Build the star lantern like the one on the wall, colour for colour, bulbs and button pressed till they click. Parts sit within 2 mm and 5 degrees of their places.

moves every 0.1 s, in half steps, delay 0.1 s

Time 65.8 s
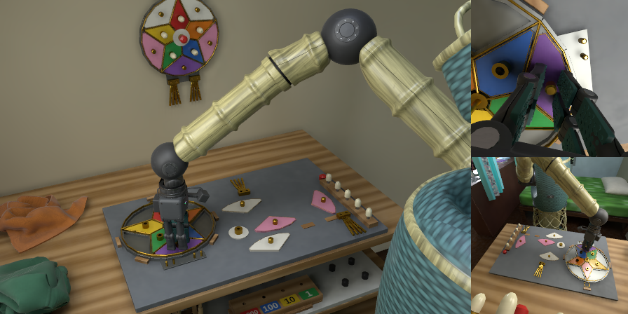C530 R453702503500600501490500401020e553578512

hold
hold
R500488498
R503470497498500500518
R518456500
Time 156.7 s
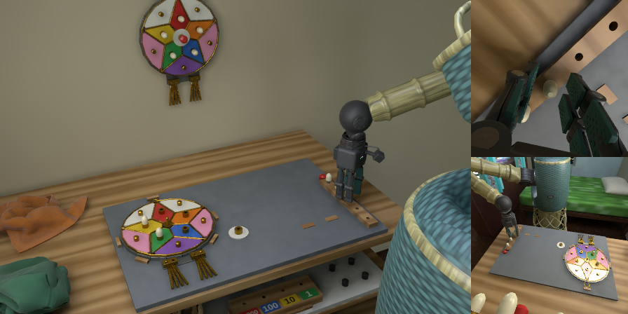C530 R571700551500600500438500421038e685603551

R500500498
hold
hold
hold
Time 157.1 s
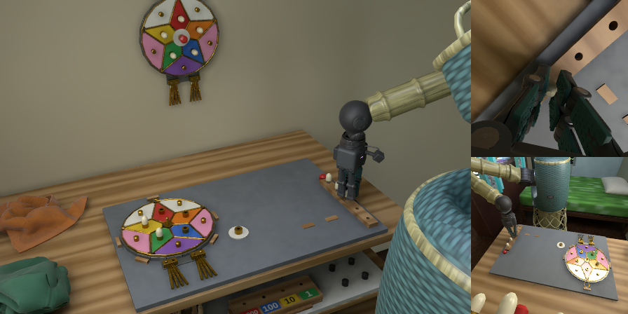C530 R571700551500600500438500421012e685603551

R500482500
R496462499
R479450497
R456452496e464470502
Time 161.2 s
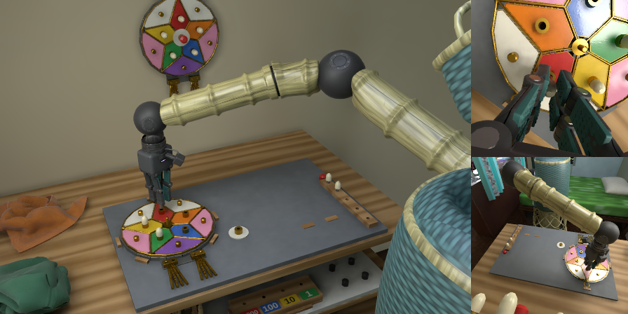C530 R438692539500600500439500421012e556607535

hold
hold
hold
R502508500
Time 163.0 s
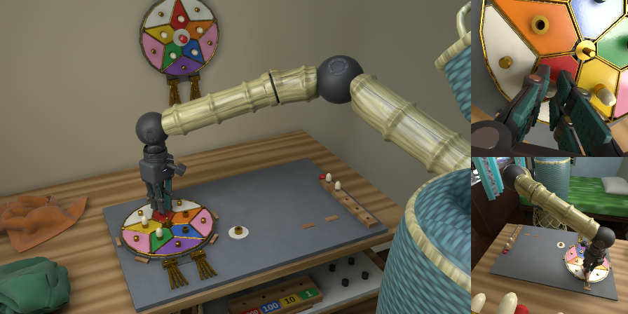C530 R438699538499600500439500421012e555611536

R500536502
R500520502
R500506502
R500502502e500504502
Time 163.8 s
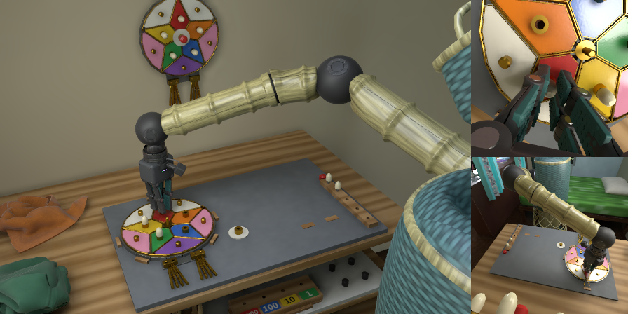C530 R438699538499600500439500421012e555611536

R500496502
hold
hold
R502496501500500500514
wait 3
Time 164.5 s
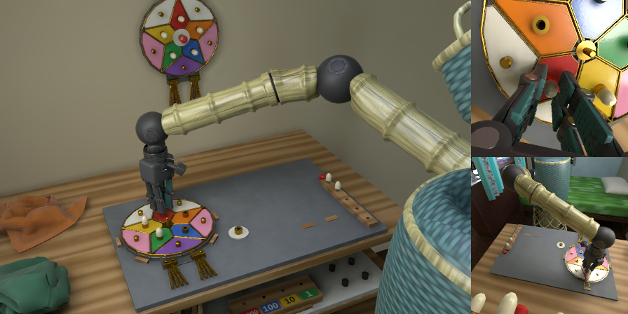C530 R438698539499600500439500421026e556610536

R498500499
hold
hold
hold
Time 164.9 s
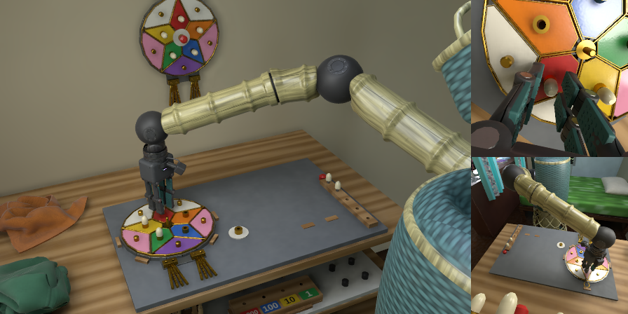C530 R438698539499600500439500421026e555610536

R502482500
R504464499500500500512
R515450503
R532450505e534468513
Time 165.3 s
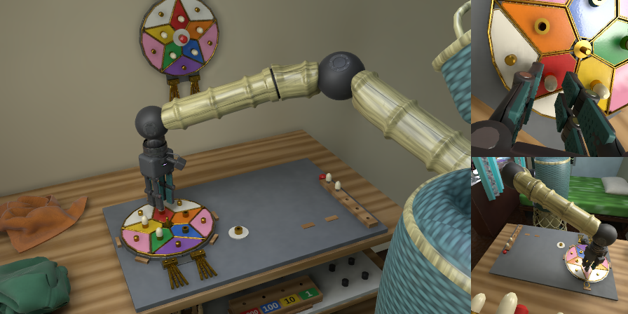C530 R438693539499600500439500421034e556608536

R562460512e560464529
R588474516e581460538
R601482517e592460540
R605488518e595464537
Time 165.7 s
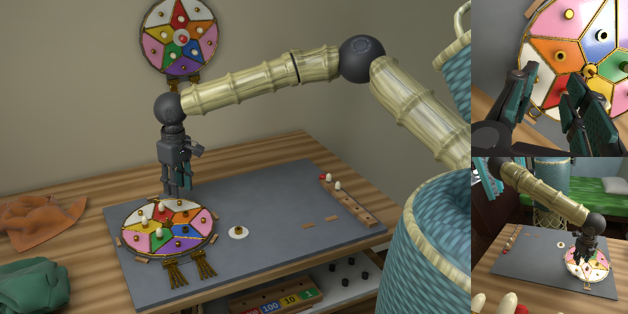C530 R453686541499600501439500421038e568600541

R605494518e597470535
R605496518e596476531
R606494520e597478528
R605496518e596482524
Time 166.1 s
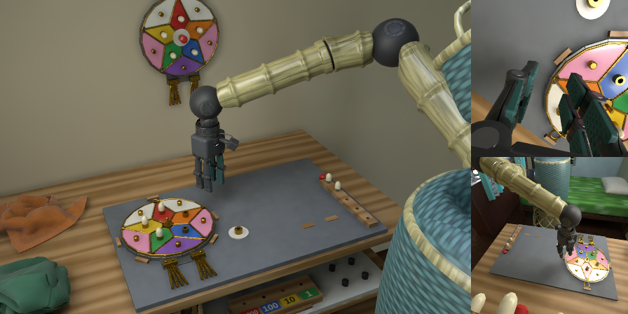C530 R475684546499600501439500421038e589593548

R605498518e597484520
R607500518e599490518
R606500520e600492515
R605502518e599494511
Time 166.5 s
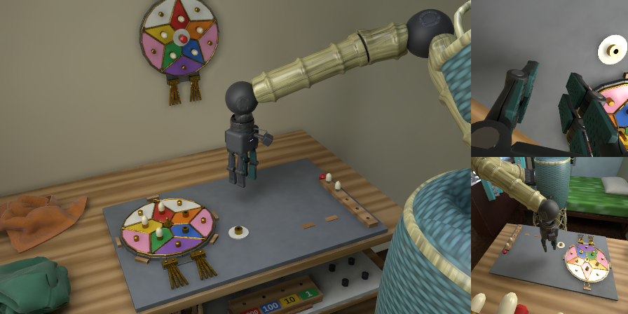C530 R498684550499600500439500421038e611589553

R605500518e601498509
R605500518e602502507
R606502520e603506502
R605502518e603510500
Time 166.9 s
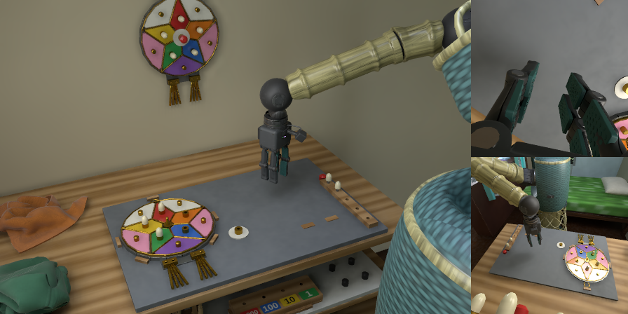C530 R520684554499600500438499421038e633588555

R605502518e604512496
R605502518e603516492
R603506519e604522490
R599506520e600524487
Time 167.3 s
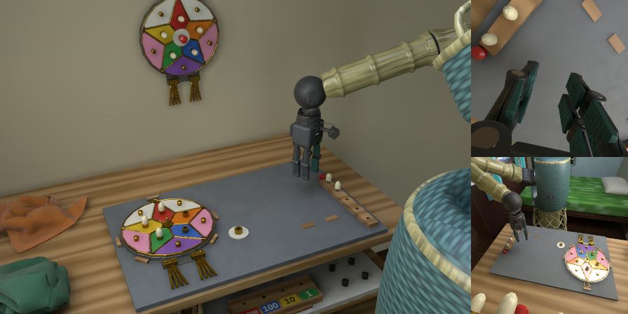C530 R543684558499600500439499421038e656591554

R591506518e589524485
R577508513e577526486
R560512510e559526490
R543514508
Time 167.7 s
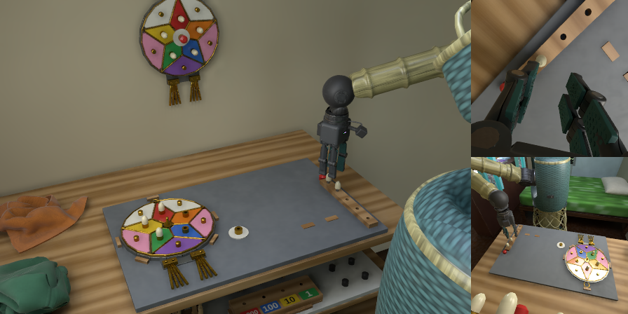C530 R561686562499600500438499421038e677597552

R522508505
R506502501
hold
hold
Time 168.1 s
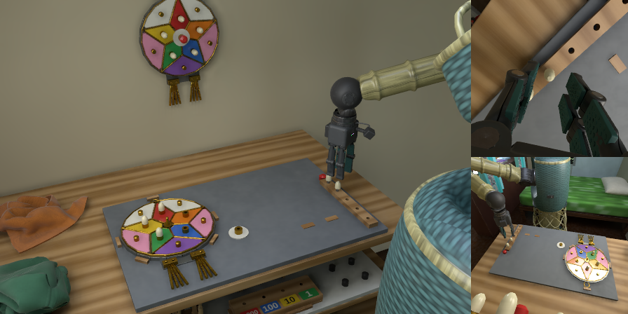C530 R566688563500600500438500421038e682600551

R500512500
R500524500
R498534500
R498536499
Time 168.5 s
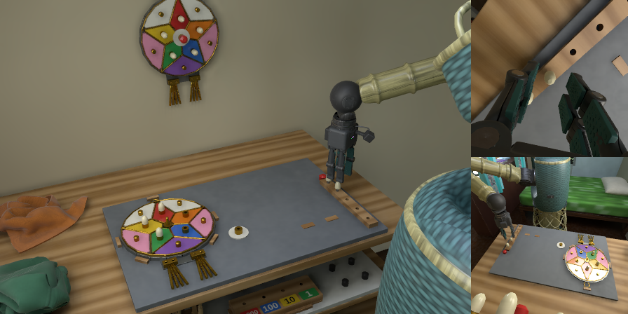C530 R566691563500600500438500421038e682600551

R500536498
R500532500e496512507
R500522500e497512507
R500514498e499508504
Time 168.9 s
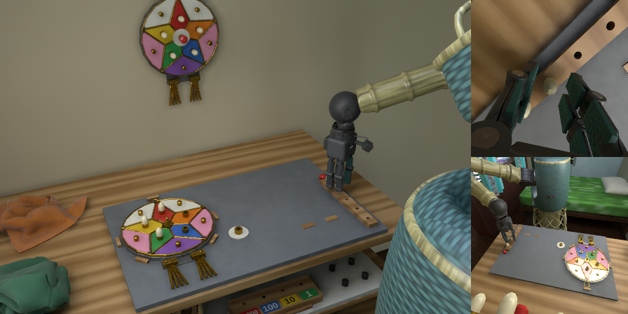C530 R566699563500600500438500421038e680602553

hold
hold
R500498500500500500462
hold
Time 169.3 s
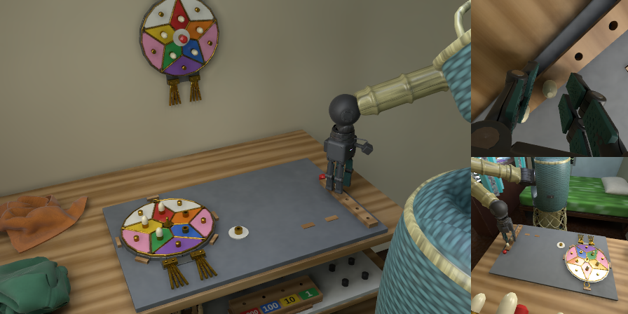C530 R566700563500600500438500421038e680603553

hold
hold
hold
hold
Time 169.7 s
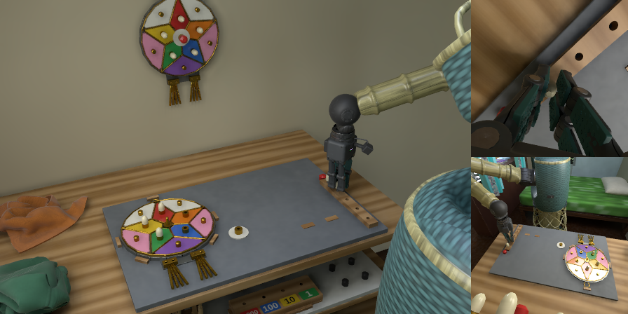C530 R566700563500600500438500421012e680603553

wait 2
R500482498
R495464497
R482452492
R461452485e469472499
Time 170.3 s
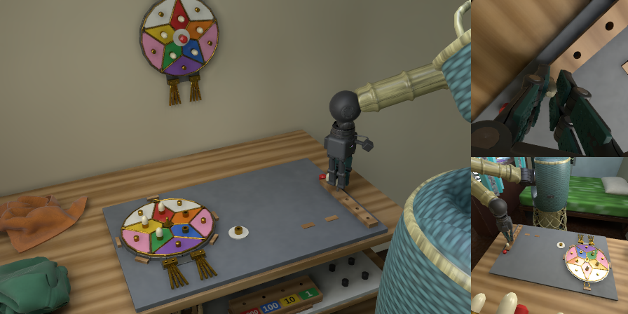C530 R566696563500600500438500421012e680602552

R436458474e442468506
R418470466e420464511
R407480463e406464510
R402484460e401468509
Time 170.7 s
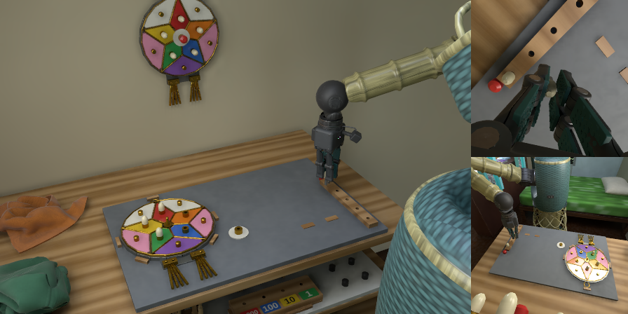C530 R553688558500600500438500421012e669595553

R404490459e401476507
R404492459e400478505
R402494460e400482501
R402496460e399486497
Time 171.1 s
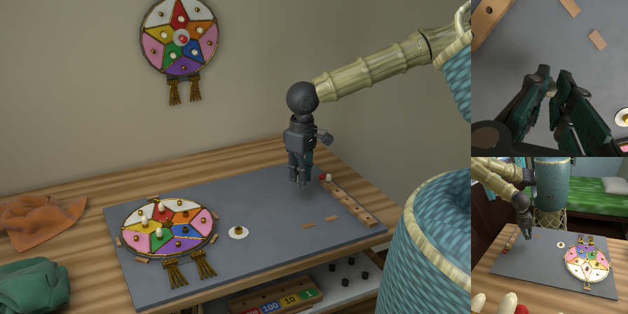C530 R533685549500600500438500421012e647588554

R402498460e400490495
R404500461e402494493
R402500460e401496489
R404500459e402500486
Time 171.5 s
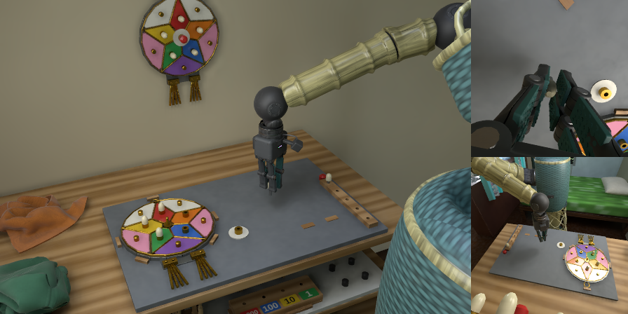C530 R511684540500600500438500421012e624586553

R402500460e403502482
R404500461e405504479
R402502462e404508478
R402502462e408510475
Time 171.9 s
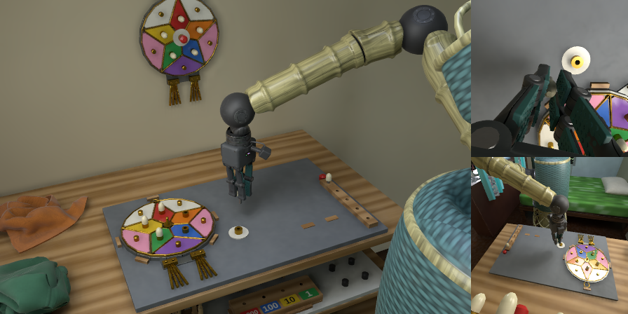C530 R491685531500600500438500421012e603586549

R404504461e409514470
R408504460e413516469
R416506467e421518471
R428508472e432518475
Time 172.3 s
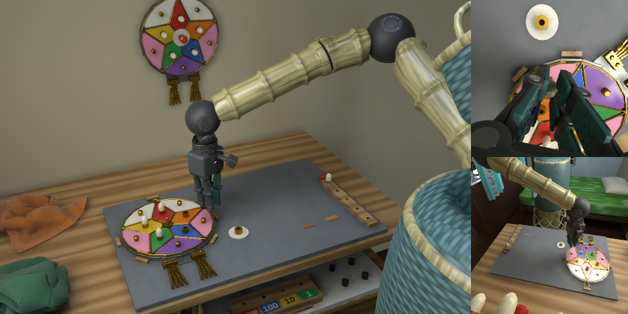C530 R470685522500600500439500421012e583589543

R445512478e446518480
R461512485e464514486
R480508492
R493502497
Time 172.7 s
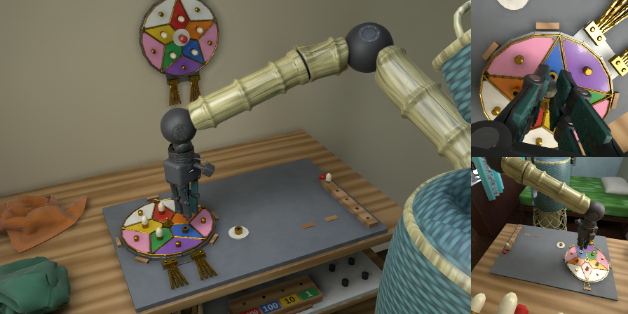C530 R457688517500600500439500421012e570593538

hold
hold
R500508500
R500514500
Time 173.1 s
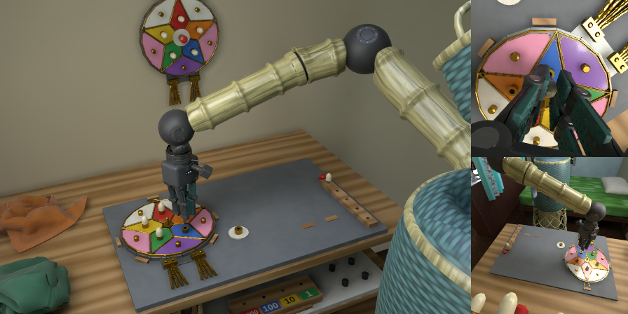C530 R456688517499600500439500421012e570593538

R500518500
R500518502
R500520500
R500518500
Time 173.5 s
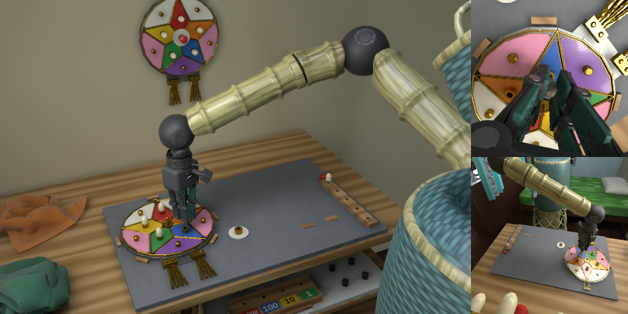C530 R456692517500600500439500421012e569594538

R500510500
hold
hold
R500506500e499508504
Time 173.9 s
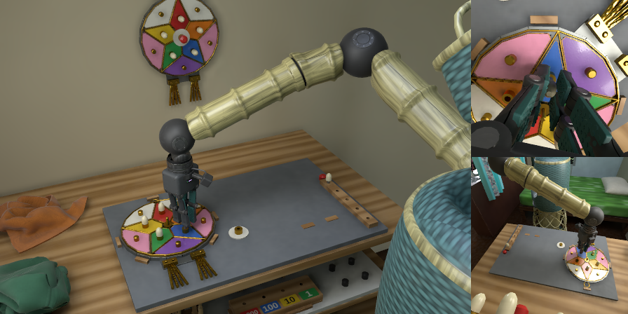C530 R456694517500600500439500421012e568595538

R500514500e497512505
R500520500e495510503
R500518500e494508501
R500514498e496508501
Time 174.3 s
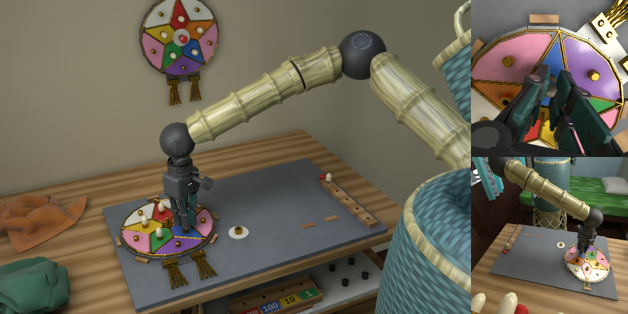C530 R456697517500600500439500421012e568597539

R502512500
R500506500
hold
hold
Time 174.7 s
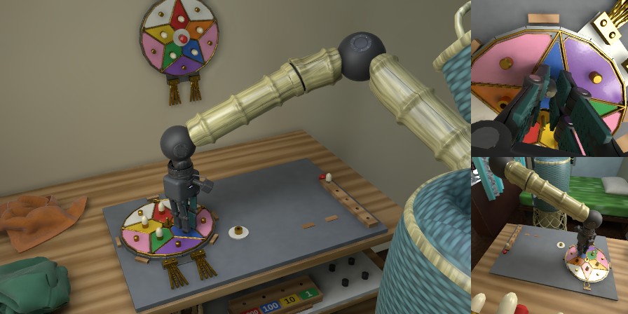C530 R456699517499600500439500421012e567598539

R500508500
R500514500
R500522500
R500528500
R500530500
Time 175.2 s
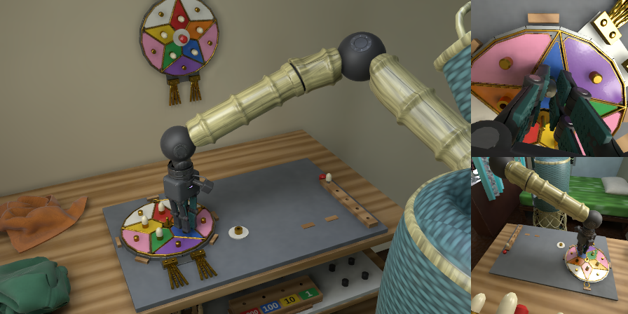C530 R456699517499600500439500421012e567598539

R500534500
R500534500500500498500
R500532500
R500518502
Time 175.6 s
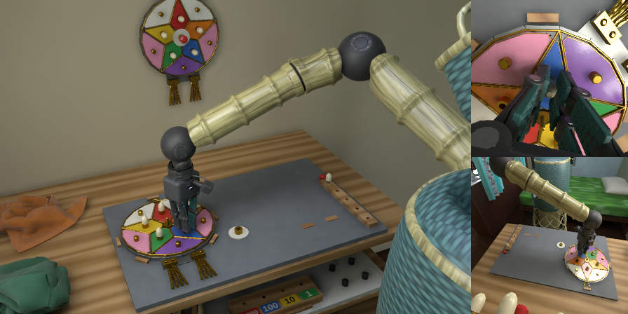C530 R456699517499600500438500421012e567598539

R502506501e501504504
R502502501e501504504
Re499504502
hold
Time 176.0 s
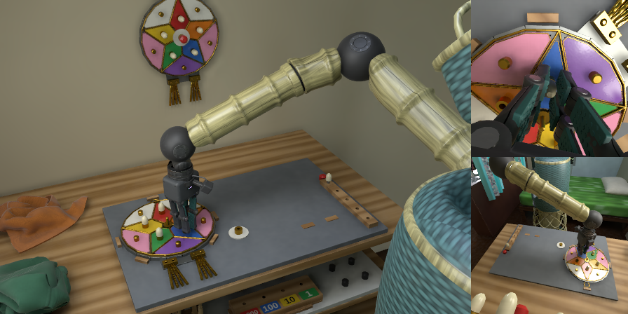C530 R456699517499600500439500421012e567598539

hold
R500500500
R502496500
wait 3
R500496500500500498514
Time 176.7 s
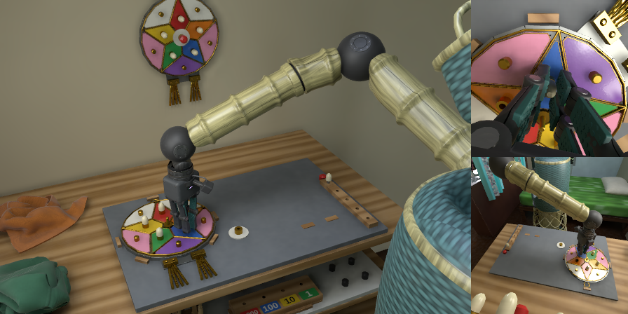C530 R456699517499600500439500421012e567598539

hold
hold
hold
hold
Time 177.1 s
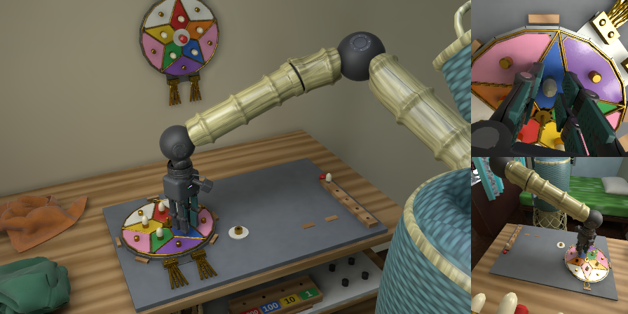C530 R456699517500600500439500421026e567597539

hold
R500482500
R502464501500500500512
R514450507e525476502
R530448515e540474511
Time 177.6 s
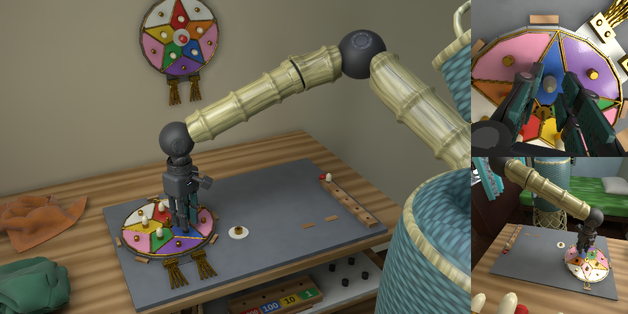C530 R456695517500600500438500421030e568595538

R554458530e563472522
R578472541e581476530
R591484546500500500500e590482534
R592488550e594484533
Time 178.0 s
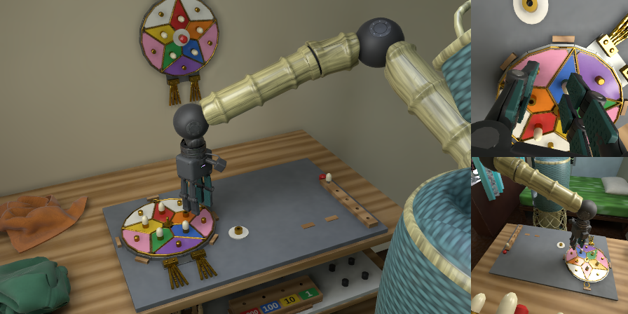C530 R467686523500600500439500421038e581590543

R594494550e594488531
R594496550e593492527
R594496550e594494525
R594498550e596498522
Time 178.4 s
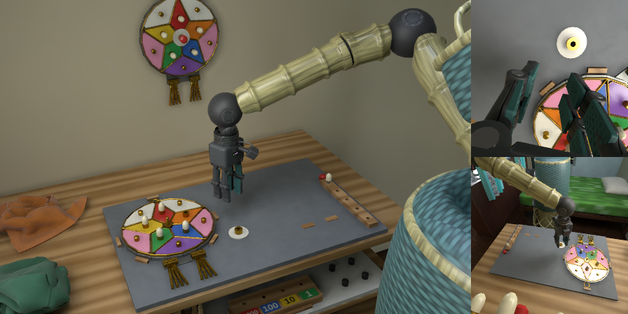C530 R487684534499600500438500421038e601587549

R592498550e595502519
R592500550e596504514
R594500550e595506512
R592500550e597508510
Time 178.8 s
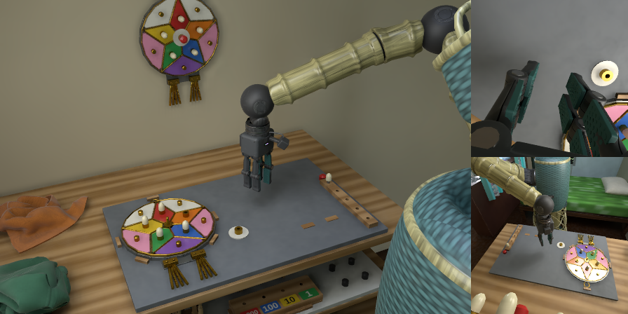C530 R508684545500600500438500421038e622587554

R592500550e596512508
R594502550e596516504
R594502550e597516500
R592502548e592518497
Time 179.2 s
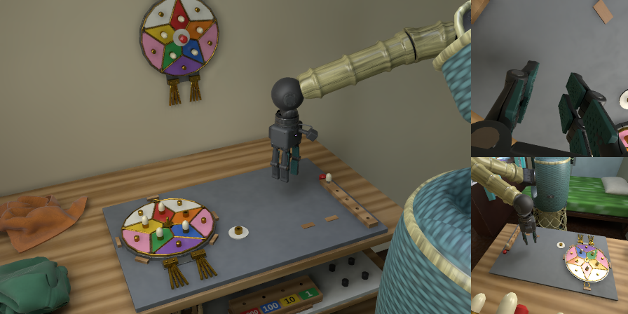C530 R528684556500600500438500421038e644590556

R590504551e591522495
R588506549e589524493
R580506543e580524491
R568508537e566522491
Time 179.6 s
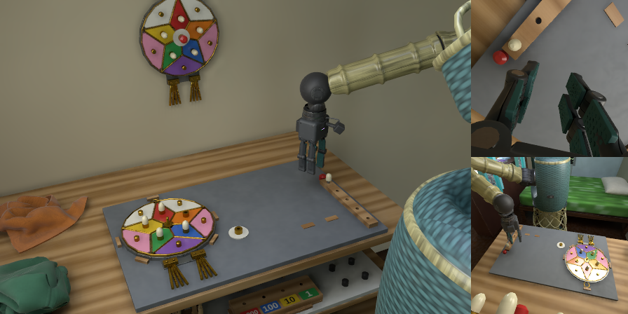C530 R548685567500600500438500421038e664595555

R552510527e550520492
R538512520
R519510510
R505504503
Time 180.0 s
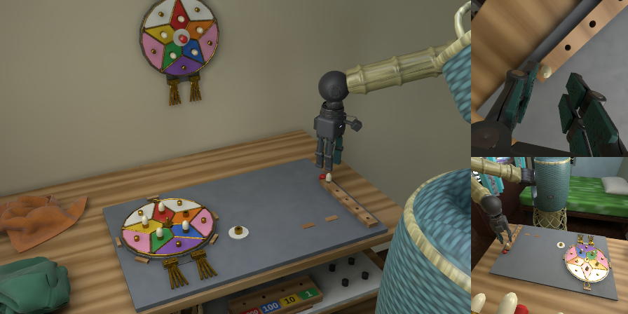C530 R560687574500600500438500421038e676600553

hold
hold
hold
R500510498
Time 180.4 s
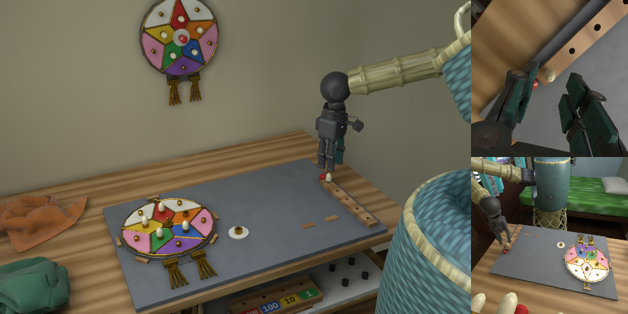C530 R561688574500600500438500421038e676600553

R500522498
R500534498
R500538500
R498536500
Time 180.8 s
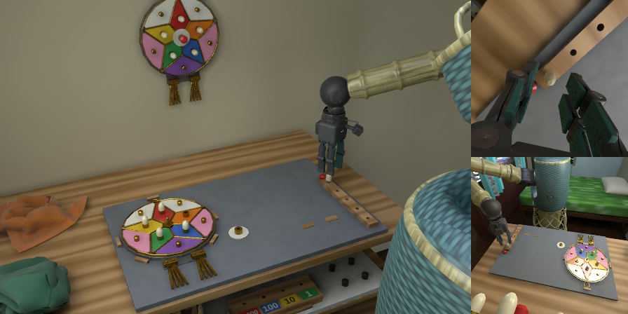C530 R561692574500600500438500421038e675601554

R498530499e498516509
R500522498
R500514500500500502500
hold
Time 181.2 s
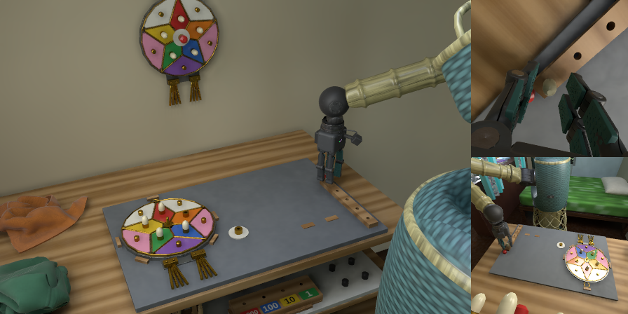C530 R561699574500600500438500421038e674604556

hold
hold
R500500498500500500462
hold
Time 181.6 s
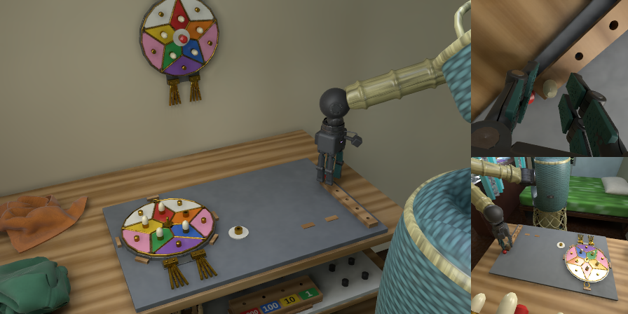C530 R561700574500600500438500421038e674604556

hold
hold
hold
hold
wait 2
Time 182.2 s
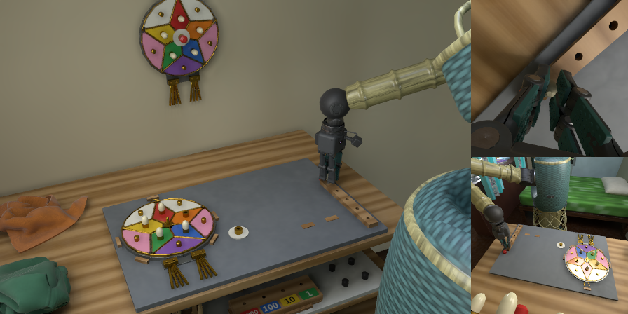C530 R561700574500600500438500421012e674604556

R500480500
R496462499
R480450492
R457450483e465472500
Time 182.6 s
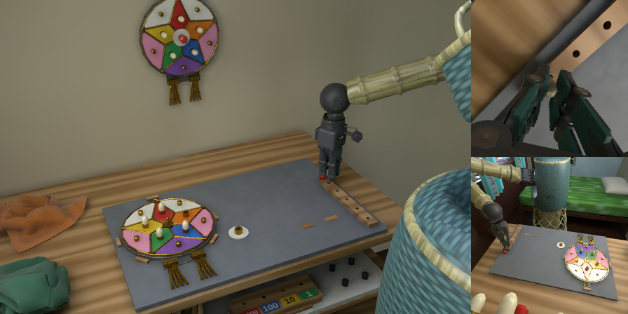C530 R560695574499600500438500421012e675602555

R430458473e436470507
R410470466e416470510
R399480462e401470509
R396486461500500500500e399474506
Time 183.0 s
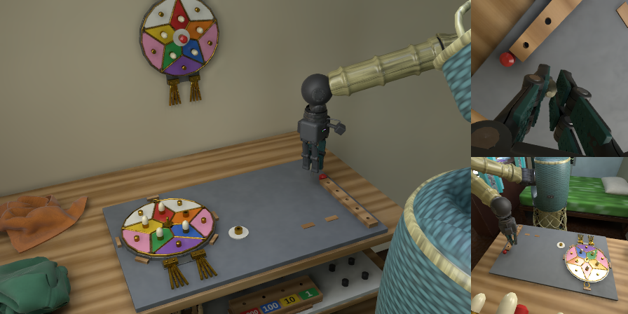C530 R544687568500600500438500421012e662596556

R399490462e398480504
R399494462e400484501
R397494463e399488499
R396496461e399494497
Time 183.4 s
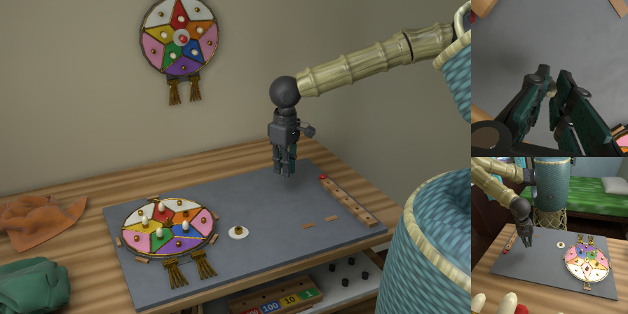C530 R522685560501600500438500421012e640591556

R396500461e400496493
R397500463e399498489
R397500463e400500485
R397500463e401504482
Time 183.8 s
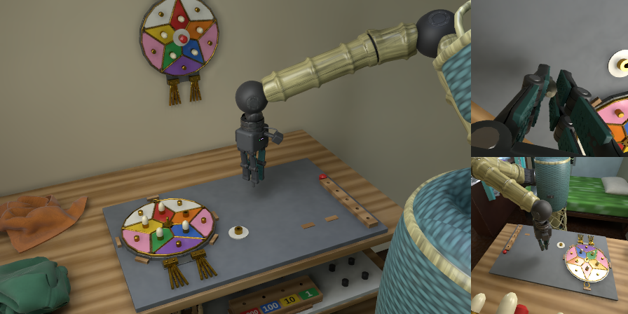C530 R500685551501600500438500421012e617590555

R396500461e401508480
R399502462e402512478
R399504462e403514474
R399506464e407518471
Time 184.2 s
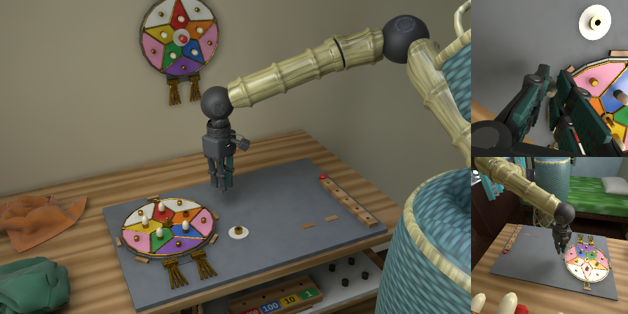C530 R478685543501600500439500421012e596591550

R408506468e415518471
R422508473e428520474
R442510479
R457514485
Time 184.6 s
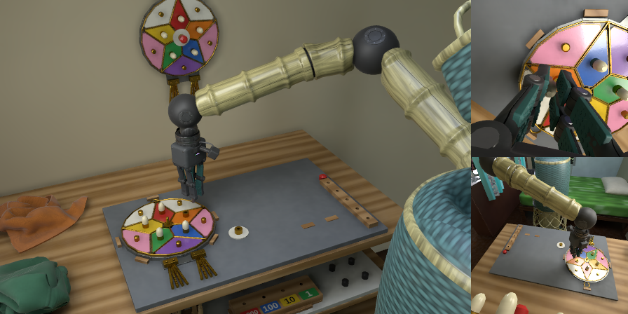C530 R459686536500600500439500421012e577595544

R478510493
hold
hold
hold
